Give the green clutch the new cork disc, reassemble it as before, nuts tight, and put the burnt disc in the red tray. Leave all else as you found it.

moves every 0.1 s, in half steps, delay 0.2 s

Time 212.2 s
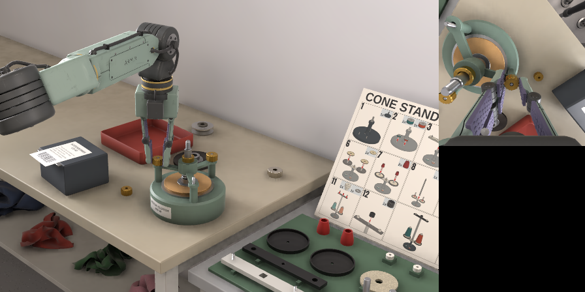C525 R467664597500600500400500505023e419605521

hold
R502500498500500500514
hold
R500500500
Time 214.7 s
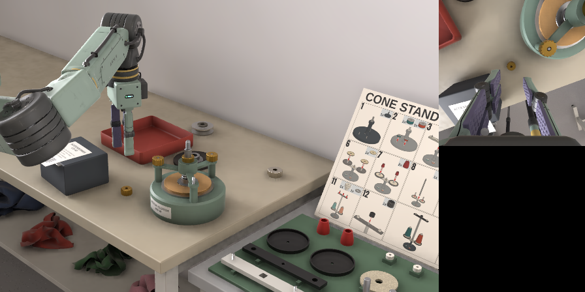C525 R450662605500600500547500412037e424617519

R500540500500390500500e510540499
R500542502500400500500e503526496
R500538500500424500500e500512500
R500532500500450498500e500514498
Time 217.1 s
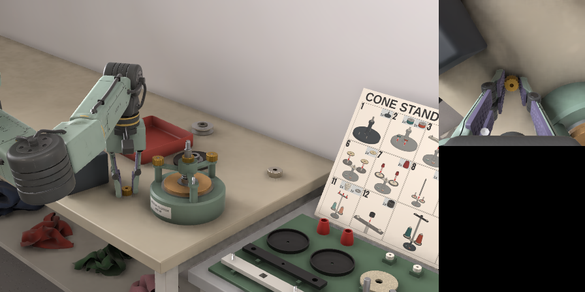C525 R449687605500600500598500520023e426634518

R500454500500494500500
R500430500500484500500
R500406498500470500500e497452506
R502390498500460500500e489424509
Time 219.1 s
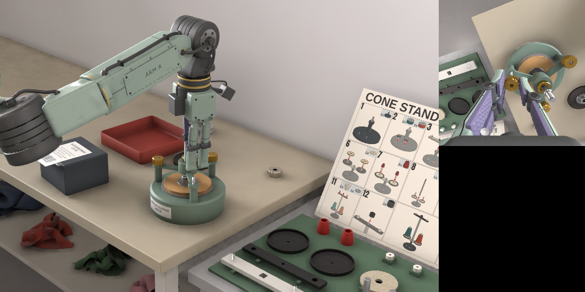C525 R487656575499600500451499587023e421617518

hold
hold
R500506500500492500500
R500514500500486500500
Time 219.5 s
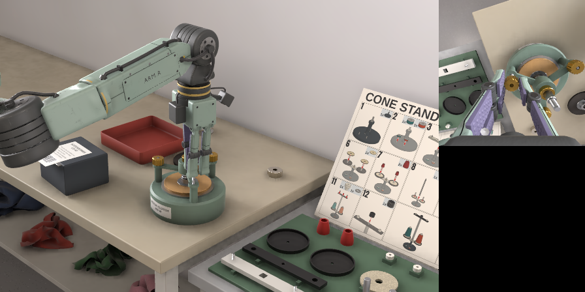C525 R487658575500600500448500585023e420617517

R500518500500490500500
R500518500
R500516500
R500514500
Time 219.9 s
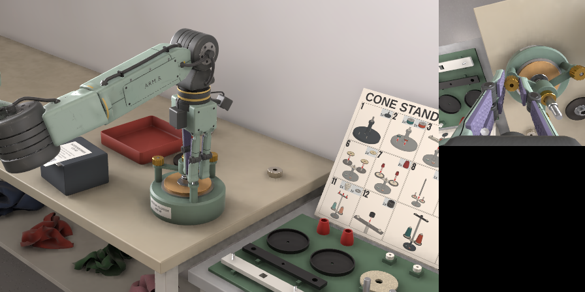C525 R487661575500600500442500581023e421619516

R500508500
hold
hold
R500502500500538500500e496484502
R500502500500578500500
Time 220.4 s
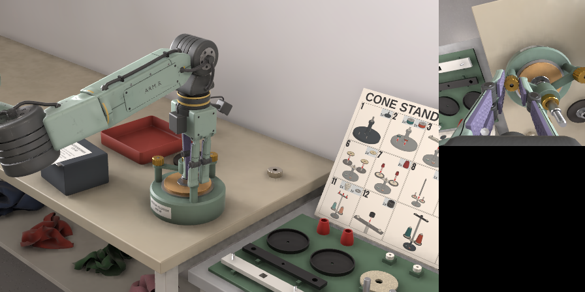C525 R487663575500600500442500581023e421621516

R500502500500600500500e490470503
R500502500500612500500
R500502500500616500500e491466505
R502502498500616502500e489462507
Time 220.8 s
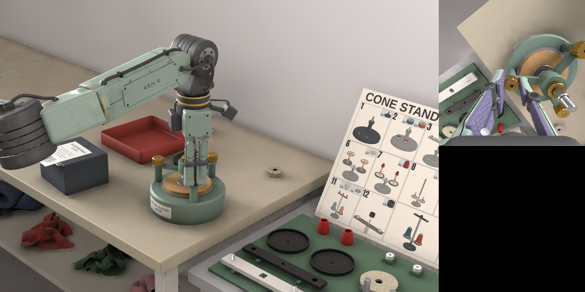C525 R487664575500600500485500599023e419617516

R502502498500616502500
R500502498500618500500e496490502
R500502498500614500500
R500502498500614500500e500500500
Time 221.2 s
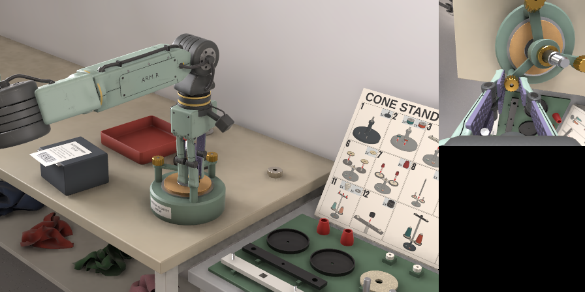C525 R487664575500600500565500576023e417610518

R500502498500618500500e502502500
R500502498500616500500
R500502498500614500500e500502500
R500502498500618502500
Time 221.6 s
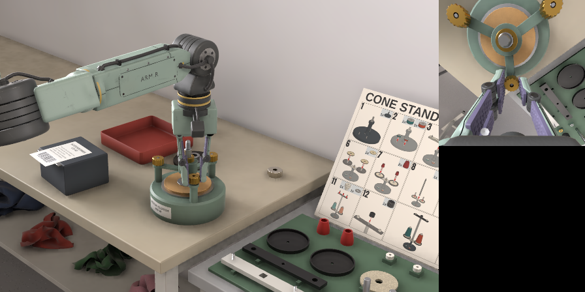C525 R487664575500600500600500501023e417609518

R498502498500618502500e502504500
R498502498500614500500
R498502498500614502500e500500500
R498502498500616502500e504506499
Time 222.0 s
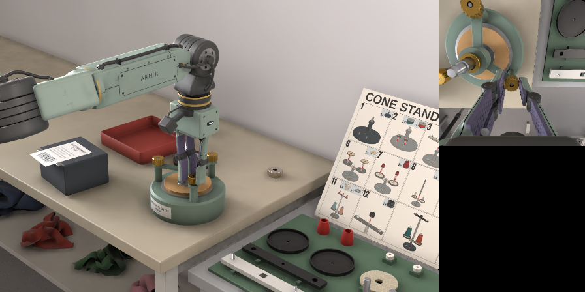C525 R487664575500600500566500425023e417609518

R498502500500618502500
R498502500500616500500e502504500
R498502500500614500500
R500502500500616502500e502508498
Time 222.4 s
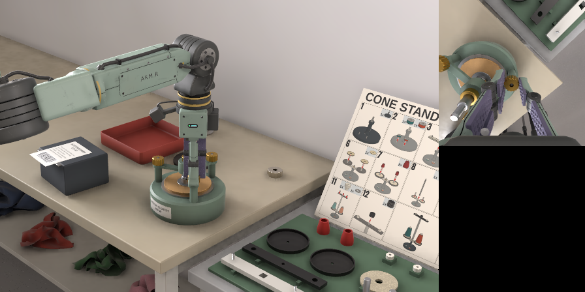C525 R487664575500600500486500401023e417608518

R500502500500616502500
R500502500500616500500e500504498
R500502500500616500500e500504498
R500502500500612500500
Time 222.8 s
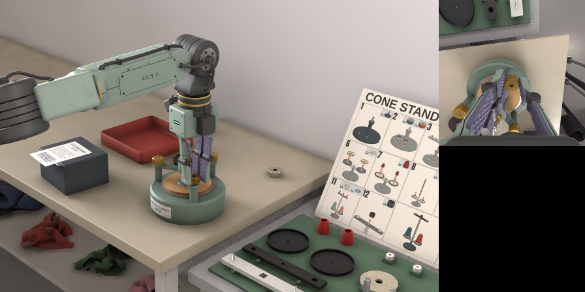C525 R487664575500600500416500445023e417608518

R500502500500596500500
R500502500500576500500e500504498
R500502500500542500500
hold
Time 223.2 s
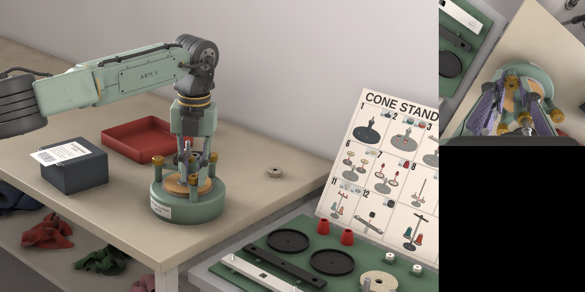C525 R487664575500600500402500522023e417607519

hold
hold
R500502500500462500512
R500502500500424500500
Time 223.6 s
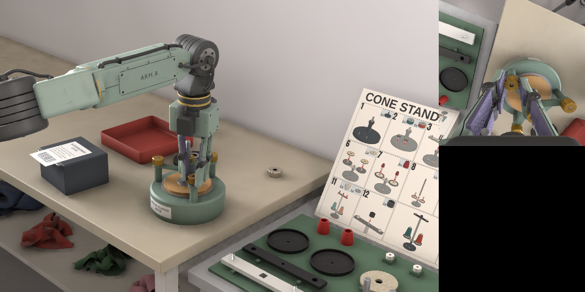C525 R487664575500600500408500540023e417608518

R500502500500402500500
R500500500500394500500e511534495
R500500500500390500500
R500498500500388500500e510530497
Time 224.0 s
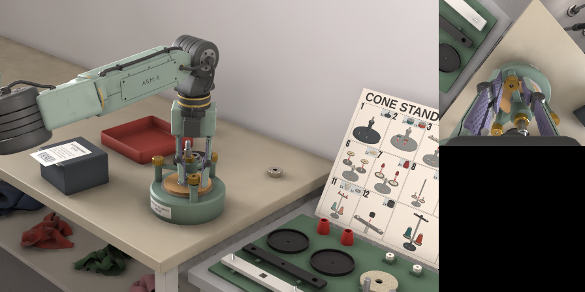C525 R487664575500600500400500505033e418614517

R502500500500388500500e508522499
R500500500500390500500e500496502
R500500500500390500500e498494500
R500498500500388500500
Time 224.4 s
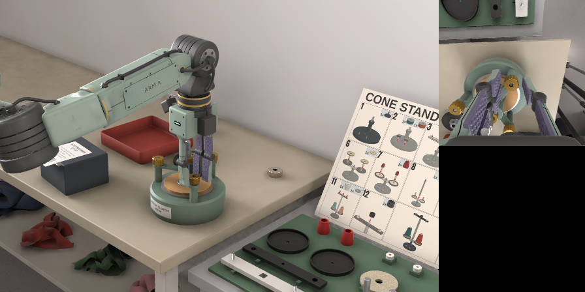C525 R487664575500600500436500423035e420620516

R500500500500388500500e498494500
R500500500500388500500e496490501
R500498500500390498500e502506500
R500500500500390500500e500498500
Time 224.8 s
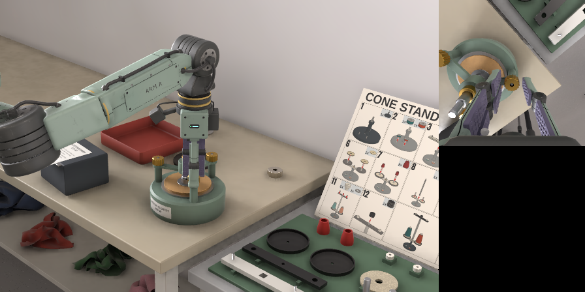C525 R487664575500600501514501401035e420619516

R500500500500386500500e498494500
R500498500500386500500
R500500500500388500500e500500500
R502500500500388498500e496490501
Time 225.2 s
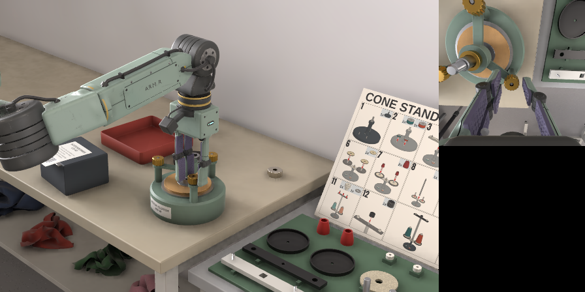C525 R487664575500600500582500443035e420619516

R500498500500386498500e500506498
R500500500500388500500e500494502
R500500500500388500500e498494500
R500500500500390500500e500500500
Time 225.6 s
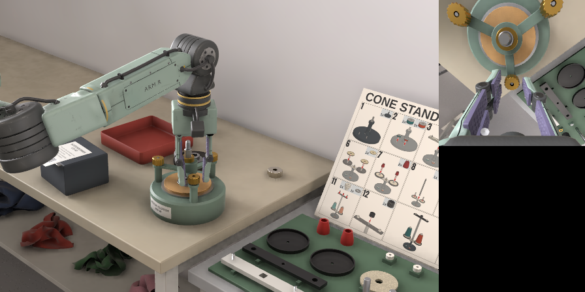C525 R487663575500600500598500522035e420620516

R500500500500388500500e498494500
R500500500500392500500e500498500
R498500500500404500500
R500500500500434500480e504518498
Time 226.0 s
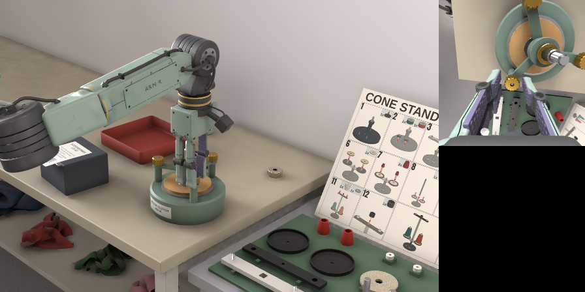C525 R487664575500600500559500581035e420619516

R502500500500494500500
R500500500500558500500e494482501
R500500500500594500500
R500500498500608500500e488466503
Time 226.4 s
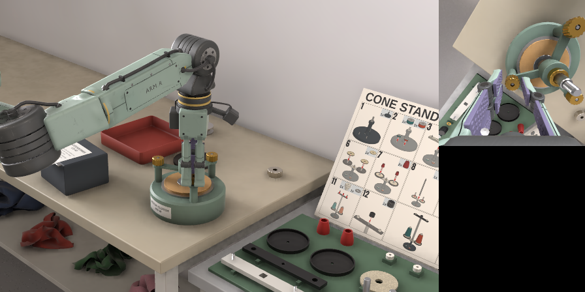C525 R487663575500600500509500600028e421621516

R500500498500612500500
R500500498498614500500e489464505
R500500498498612500500e489462507
R500500498500612500500
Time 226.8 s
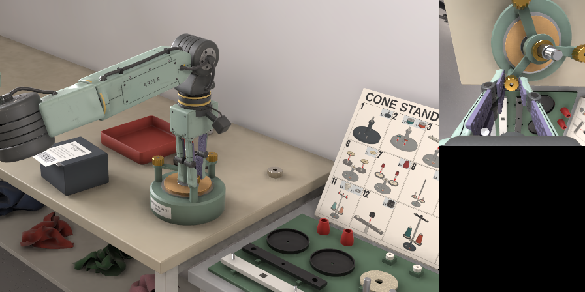C525 R487663575500600501574499567023e419615517

R500500498500614500500e496490502
R498500498500614502500
R498500498500614502500e500498500
R498500500500612502500e502500500
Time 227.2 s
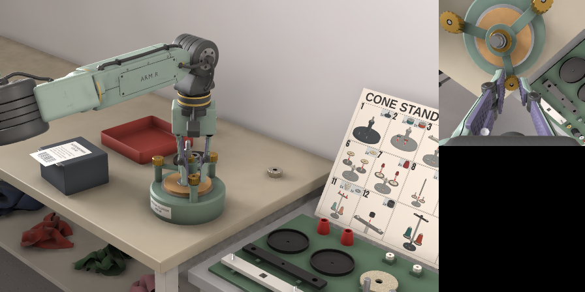C525 R487664575501600500600499491023e417609518

R498500500500610502500
R498500500500612502500e502504500
R500500500500612502500
R500500500500612502500e502508498
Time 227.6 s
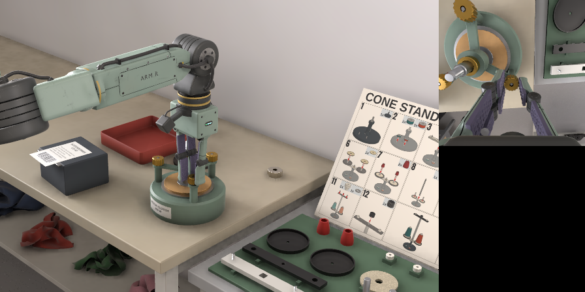C525 R487664575501600500560500420023e417608518

R500500500500612500500
R500500500500614500500e500504498
R500500500500614500500e500504498
R500500500500614500500
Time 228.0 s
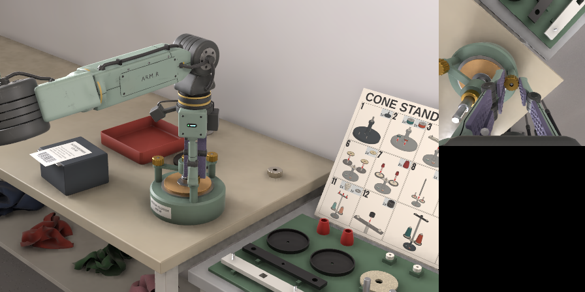C525 R487664575500600500482500402023e417609518

R500500500500612500500e500504498
R500500500500614500500
R500500500500610500500e502506498
R500500500500610500500
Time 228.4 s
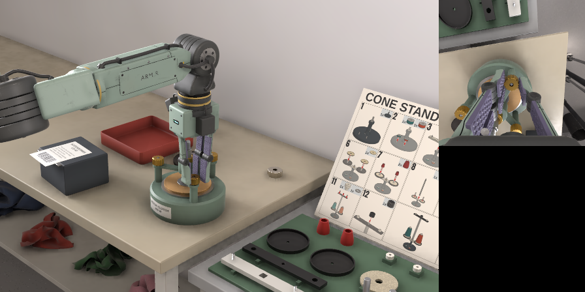C525 R487664575500600500414500448023e417609518

R500500500500596500500
R500500500500574500500
R500500500500542500500
hold
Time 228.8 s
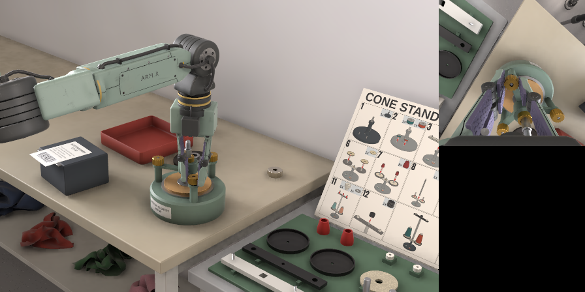C525 R487664575500600500401500515023e417608518

hold
hold
R500500500500462500512
R500500500500424500500
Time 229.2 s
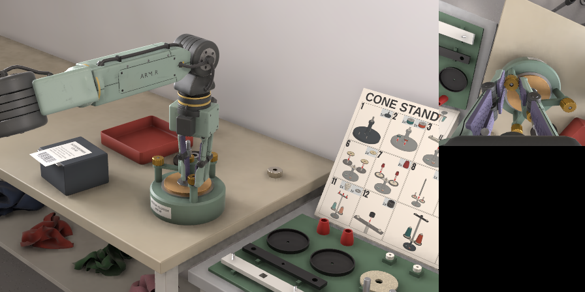C525 R487664575500600500408500540023e417607519

R500500500500402500500e507530493
R500500500500394500500
R500500500500390500500e509532495
R500500500500386500500
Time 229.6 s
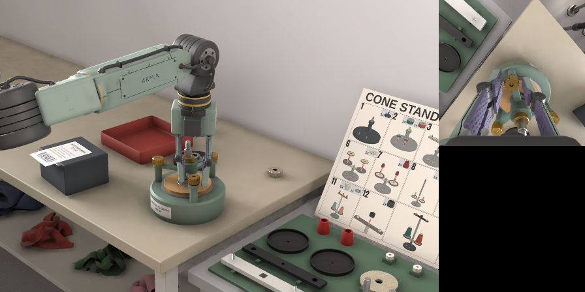C525 R487664575500600500400500495036e418611517

R500500500500388500500e510528497
R500500500500388500500
R500500500500388500500e500498500
R500502500500390500500e498488502
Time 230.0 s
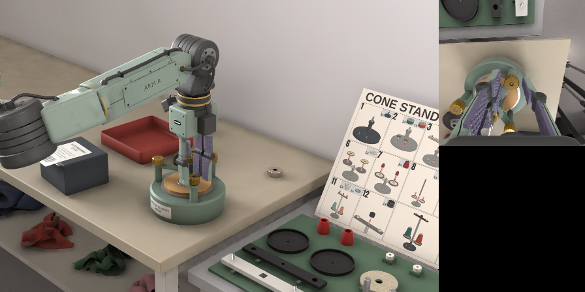C525 R487664575500600500436500423035e420618516

R500500498500388498500
R500500500500386500500e500500500
R502500500498388500500e498488502
R500498500500388498500
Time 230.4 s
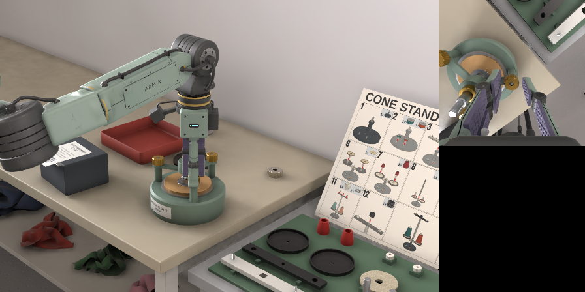C525 R487664575500600500514500401035e420620516

R500500500500388500500e500500500
R500502500500388500500e498490502
R500500500500388500500
R500500500500390500500e500498500
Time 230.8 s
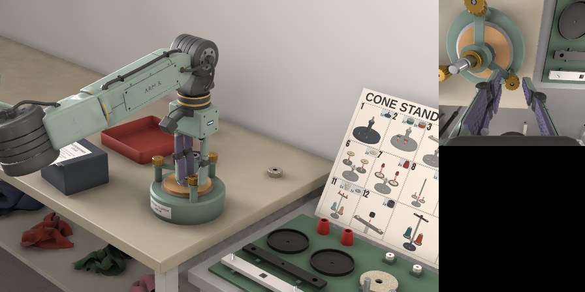C525 R487664575500600500582500443035e420620516

R502500500500390500500e498486502
R500500500500386500500
R498500500500386500500e498502498
R500500500500388498500e496490501
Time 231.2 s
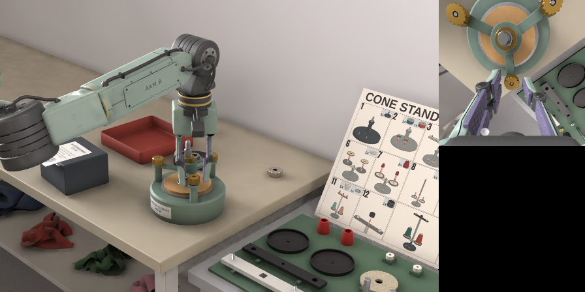C525 R487663575500600500598500521035e420618516

R500498500500390498500e502506500
R500500500500394500500e498496500
R500502500500406500500e496490501
R500500500500432500480
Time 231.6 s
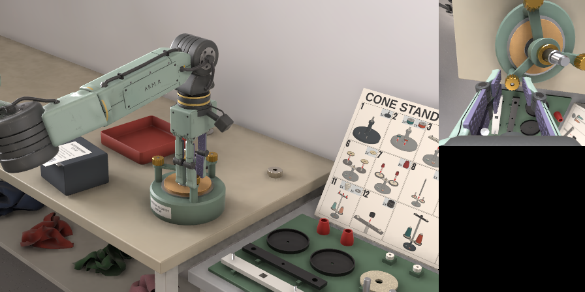C525 R487663575500600500558500582035e420620516

R500500500500496500500e500498500
R500500500500556500500e494484501
R500500500500594500500e490470503
R500500498500608500500
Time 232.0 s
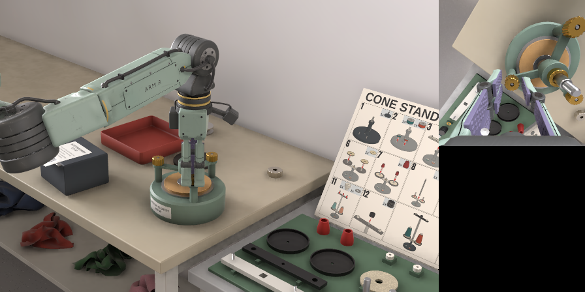C525 R487664575500600500509500600030e420619516

R500500498500612500500e491468505
R500500498500614500500e489462507
R500500498500610500500
R500500500500610500500e498492502
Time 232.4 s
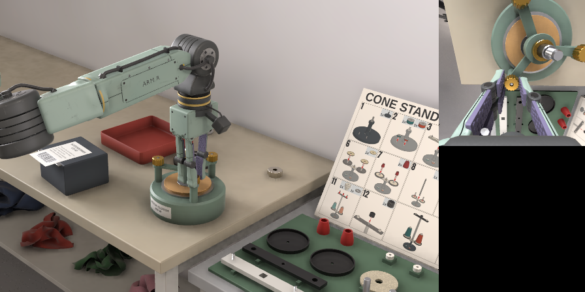C525 R487664575500600500567500574024e418613517

R500500500500612500500
R500500500500612500500e500500500
R500500500500614500500
R500500500500614500500e498496500
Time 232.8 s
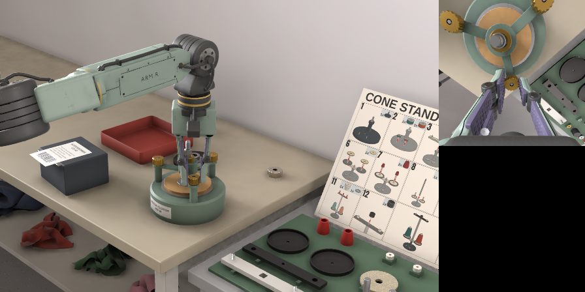C525 R487664575500600500600500491023e417609518

R500500500500612500500e502508498
R500500500500614500500
R500500500502610500500e500504498
R500500500502612500500
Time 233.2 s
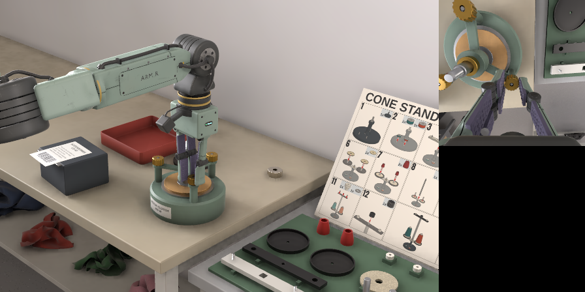C525 R487664575500600500559500419023e417609518

R500500500500614500500e500502498
R500500500500612500500e500504498
R500500500500614500500
R500500500500612500500e500504498
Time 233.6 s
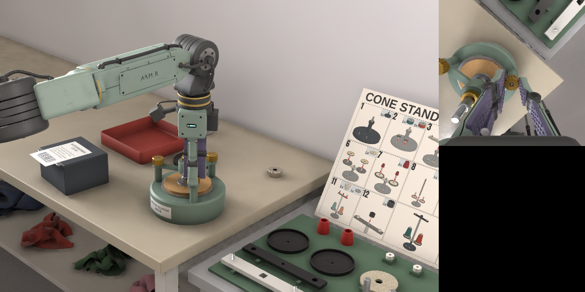C525 R487664575500600500482500402023e417609518

R500500500500614500500
R500500500500614500500e502508498
R500500500500612500500
R500500500500608500500
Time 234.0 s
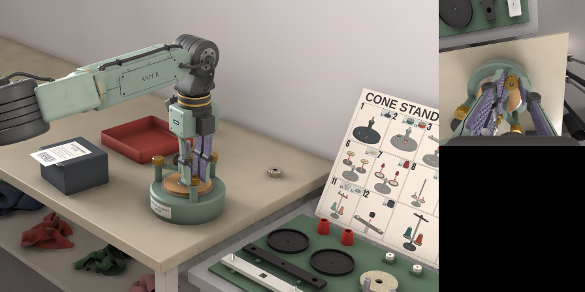C525 R487664575500600500415500448023e417609518

R500500498500596500500
R500500498500572500500e500506498
R500500498500540500500
hold
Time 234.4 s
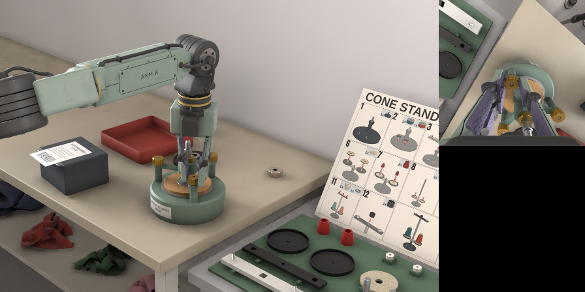C525 R487664575500600500401500516023e417607519

hold
hold
R500500498500462500512
R500500498500424500500
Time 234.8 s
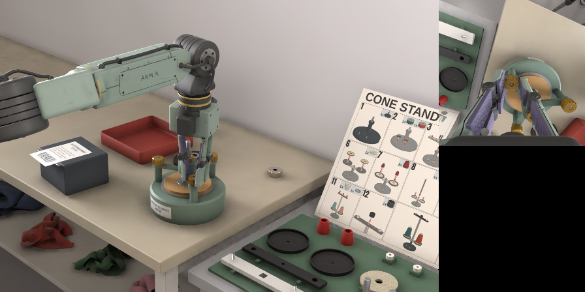C525 R487664575500600500408500540023e417608518

R500500500500402500500
R500500502500392500500e511532495
R500500500500388500500
R500500500500388500500e510528497
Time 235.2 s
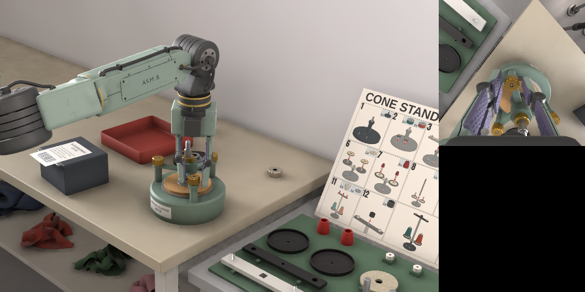C525 R487664575500600500400500495036e419614517

R500502500500388500500
R500500500500390500500e500500500
R500500500500388500500e498490502
R500498500500388498500
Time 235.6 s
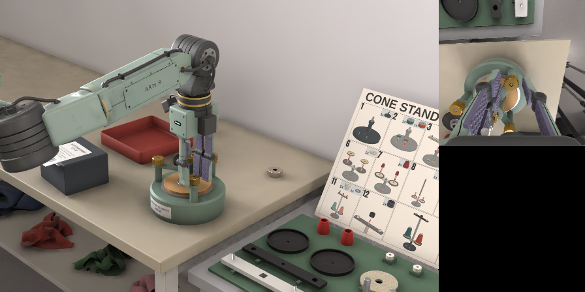C525 R487664575500600500436500423035e421620516

R500500502500388500500e500500500
R500502500500386500500e498490502
R500500498500386500500
R500500500500388500500e498500498
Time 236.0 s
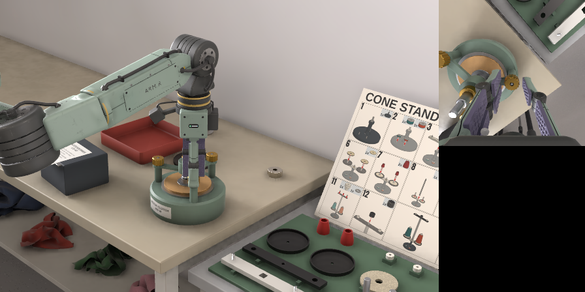C525 R487664575500600501502501400035e420620516

R502500500500388500500e498492500
R500498500500386498500e500500500
R500500500500386500500e498496500
R500502500498388500500e498494500
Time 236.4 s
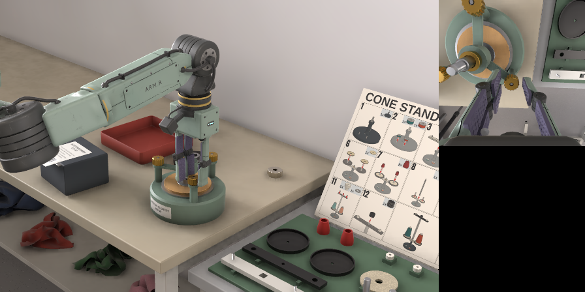C525 R487664575500600500582500442035e420619516

R500500500500390500500e504510499
R500500502500388500500e500498500
R500500500500390500500e498494500
R500500500500388500500e500506498
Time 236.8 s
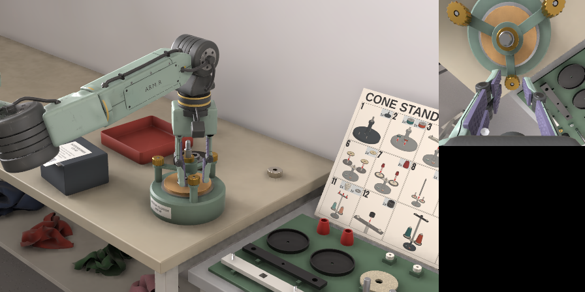C525 R487664575500600500597500523035e421620516

R500500500500386500500e498500498
R500500500500390500500e498494500
R500500500500408500500
R500500500500432500480e504512499
